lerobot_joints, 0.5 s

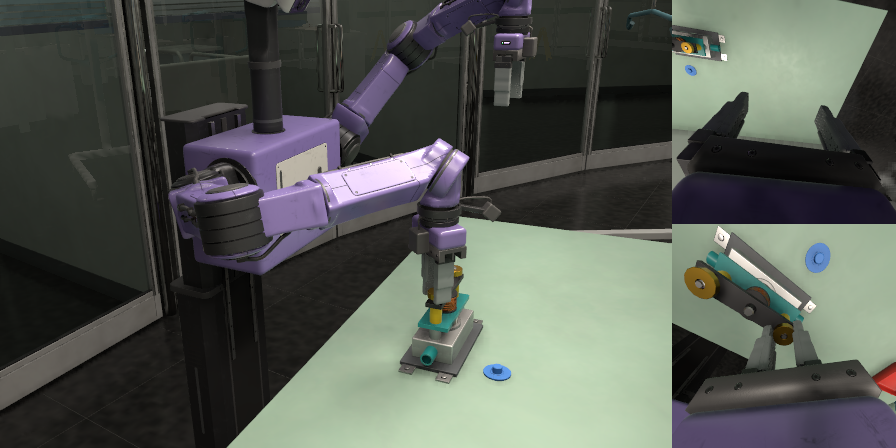R joints 107 46 84 107 -40 -113 -131, 475 -158 132, 0 0 -100, 75 -66 0, 27. L joints 153 34 54 75 9 -139 86, 476 242 392, 0 0 -100, 0 100 0, 94. Torso joints 683. Base. Camera 793 -1079 609, -45 82 -35, 88 47 -3
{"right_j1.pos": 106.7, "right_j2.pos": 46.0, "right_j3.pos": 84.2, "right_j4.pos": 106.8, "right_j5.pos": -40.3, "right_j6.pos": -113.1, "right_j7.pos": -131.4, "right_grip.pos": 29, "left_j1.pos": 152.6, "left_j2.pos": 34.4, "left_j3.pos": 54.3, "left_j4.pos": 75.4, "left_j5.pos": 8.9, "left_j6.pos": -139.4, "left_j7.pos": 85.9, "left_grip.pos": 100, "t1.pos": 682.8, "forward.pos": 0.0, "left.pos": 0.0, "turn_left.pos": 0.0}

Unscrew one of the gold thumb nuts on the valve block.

{"right_j1.pos": 100.8, "right_j2.pos": 46.6, "right_j3.pos": 90.9, "right_j4.pos": 107.2, "right_j5.pos": -40.6, "right_j6.pos": -118.1, "right_j7.pos": -158.0, "right_grip.pos": 25, "left_j1.pos": 152.7, "left_j2.pos": 34.6, "left_j3.pos": 54.4, "left_j4.pos": 75.8, "left_j5.pos": 8.7, "left_j6.pos": -139.2, "left_j7.pos": 85.9, "left_grip.pos": 100, "t1.pos": 683.9, "forward.pos": 0.0, "left.pos": 0.0, "turn_left.pos": 0.0}
